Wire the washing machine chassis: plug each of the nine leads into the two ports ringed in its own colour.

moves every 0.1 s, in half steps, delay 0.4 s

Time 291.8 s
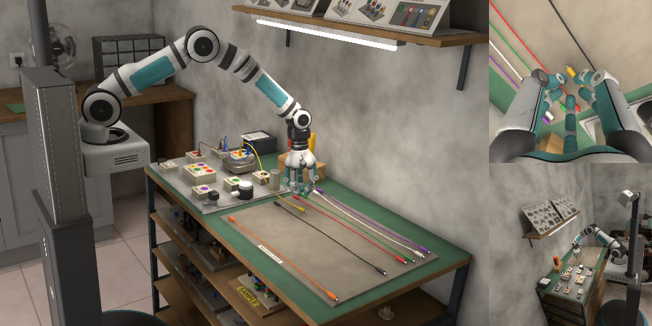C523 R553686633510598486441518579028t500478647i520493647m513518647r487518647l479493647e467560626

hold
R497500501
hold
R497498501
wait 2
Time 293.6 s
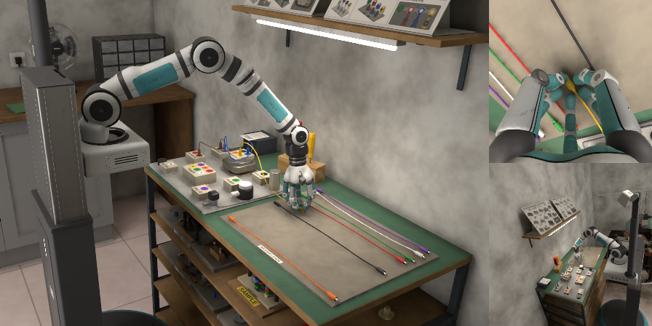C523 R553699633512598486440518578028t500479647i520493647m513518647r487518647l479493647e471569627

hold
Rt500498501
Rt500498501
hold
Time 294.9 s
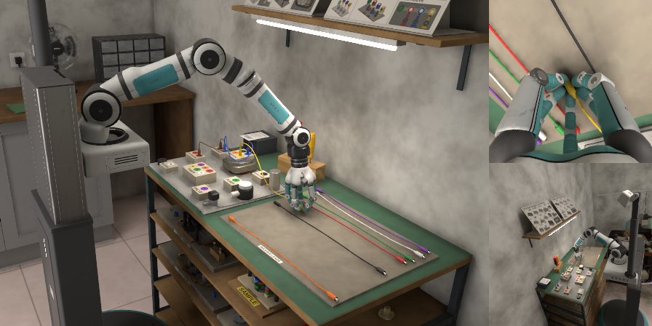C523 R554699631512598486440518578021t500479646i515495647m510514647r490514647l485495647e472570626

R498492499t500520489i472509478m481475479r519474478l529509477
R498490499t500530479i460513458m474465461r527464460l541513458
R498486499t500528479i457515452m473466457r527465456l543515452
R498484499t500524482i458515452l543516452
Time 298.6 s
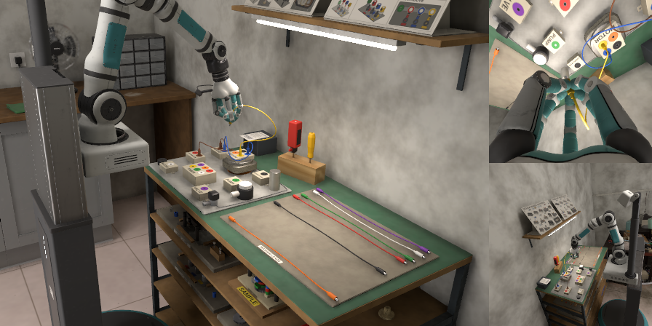C523 R488637684527596501589475539006t500487642i510497646m507508644r494507645l490497646e408520626

R435554519505538483500
R432562522507538483500
R428574523508538482500
R433584521509532484500
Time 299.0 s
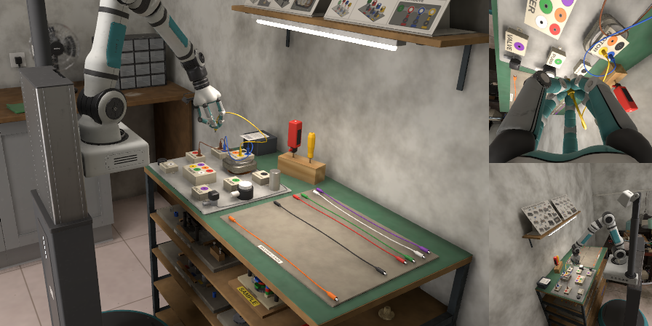C523 R474646690537593493593464511006t500487642i510497646m506508644r494507645l490497646e406521632

R446592517509526490500
R466584508508518496500
R483568501t500518488l543516450
R494542498
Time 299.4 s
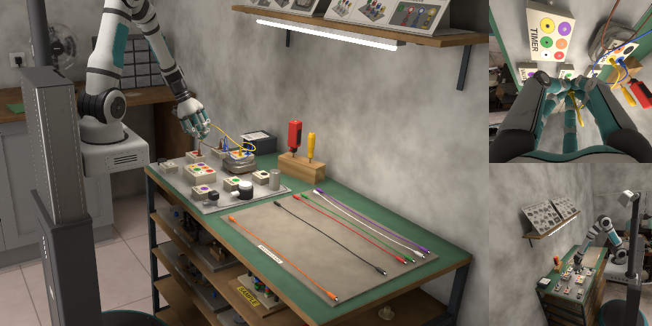C523 R459660695546588486587452485006t500487642i510497646m506508644r494507645l490497646e406525645

hold
R499500497
hold
hold
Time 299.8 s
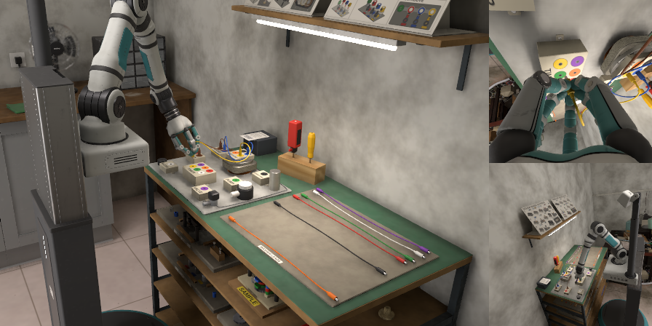C523 R452676698548586483581449472006t500487642i510497646m506508644r494507645l490497646e407534661

hold
hold
hold
R501498496501500498500
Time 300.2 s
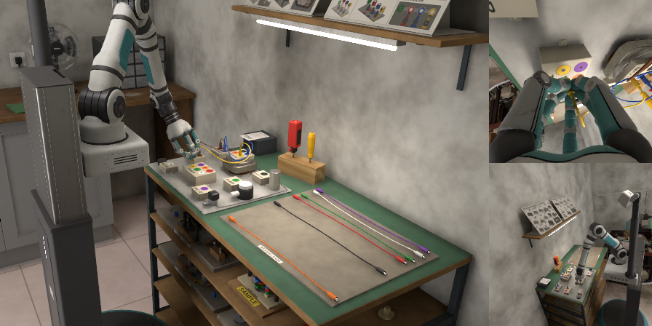C523 R451680698548586483581449472006t500487642i510497646m506508644r494508645l490497646e408536663

hold
hold
Rt500517489i458514452r527467456l543516449
hold
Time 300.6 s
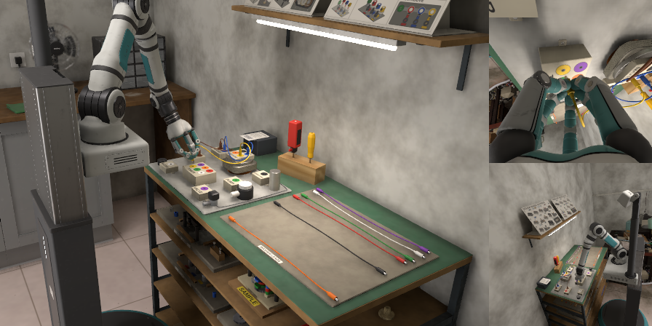C523 R451680698548586483581449472006t500487642i510497646m506508644r494508645l490497646e408535663

hold
R499506497499500502500
R501514498
R501516498
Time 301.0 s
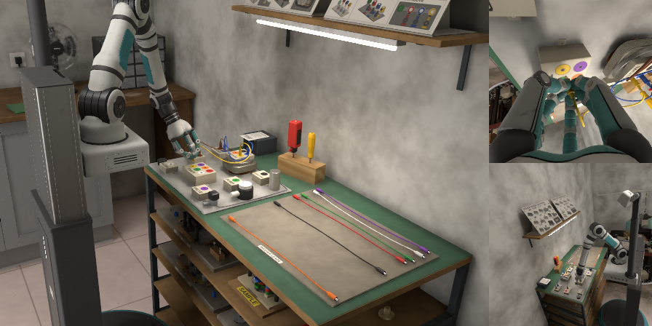C523 R451680698549586484581449472006t500487642i510497646m506508644r494507645l490497646e408536663

R501512496
R499510496
R499510497
R499512497
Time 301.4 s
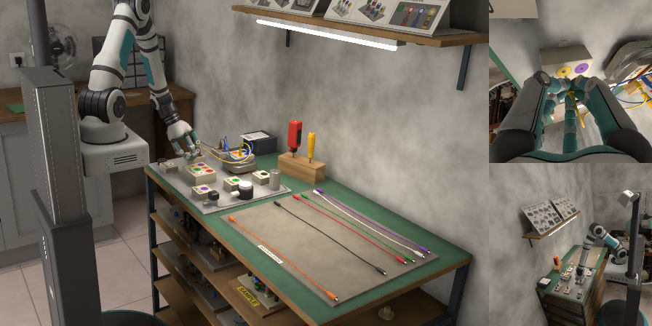C523 R451681698548586483581449472006t500487642i510497646m506507644r494507644l490497646e408537664

R499514497m475469462l543515448
R501518496
R504522495
R506524495
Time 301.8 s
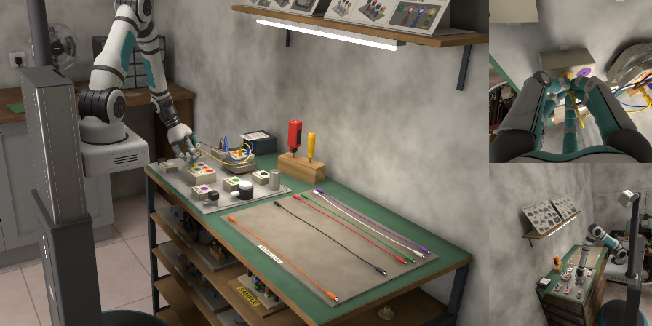C523 R452684698548586483581449472006t500487642i510497646m506507644r494507644l490497646e409538666

R508526496t500523481i459512456m476467459r524466458l542511456
R508524494499500502500
R506518494t500521484i460511458l542504458
R504506495
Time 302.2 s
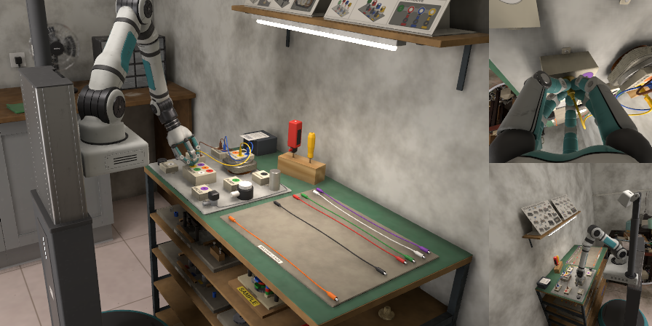C523 R451687698548586483581449472005t500488642i510498646m506508644r495508645l490498645e409540668

R501496496
R501496496
Rt500521483l542507456
hold
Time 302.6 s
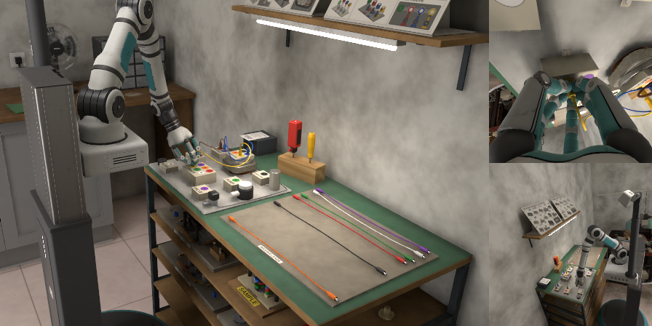C523 R451687698548586484582450472005t500490640i510499644m505509644r496510645l490503644e410540668

hold
R501494496
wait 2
R499494496t500517488i467510470m480474472r519472471l535507470
Rt500506496i487504492m492490492r507489492l514503492
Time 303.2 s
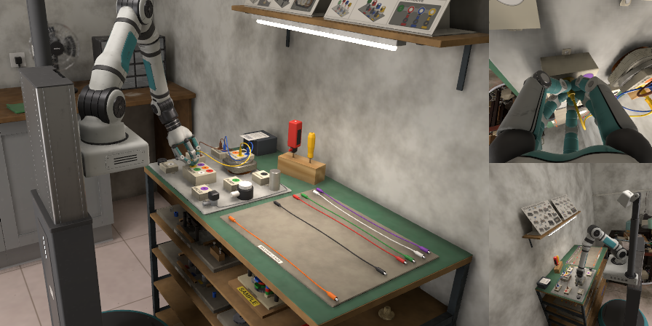C523 R452687698547587484582450472005t500489640i510498645m506508644r496509645l490501645e410540668

Rt500499500i499500500m499500500r499500500l501500500
Ri500500499m500500499l500500499
Ri500500499m500500499r500500499l500500499
Rt500500499m500500499r500500499l500500499
Rt500499499i500500499m500500499l500500499
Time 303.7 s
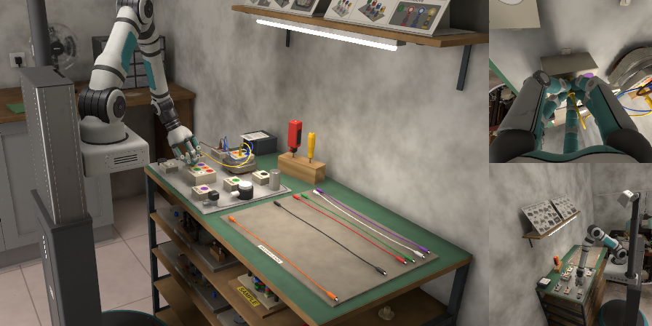C523 R452687698547587483582450472007t500487641i511497646m507508645r496510646l489501646e410539667

Rm500500499r500500499
R499496497
R496492499
R494486500
R496466501t500496503i504498500m502504500r497503500l496497500
R498442499m503505501r496503500
